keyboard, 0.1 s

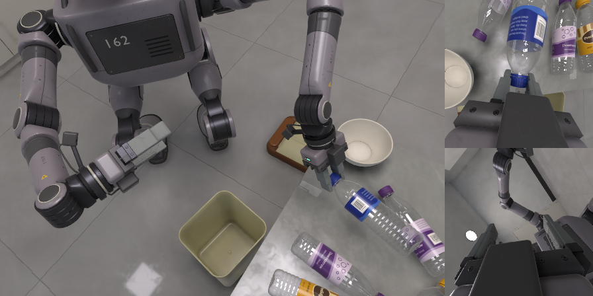R -180 518 354, 75 7 65, -35 89 30, 94. L 183 747 357, 28 89 -36, -77 -2 -64, 32. Camera 1346, -9 84 53, 99 11 0

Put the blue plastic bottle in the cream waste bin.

L> r2 x6
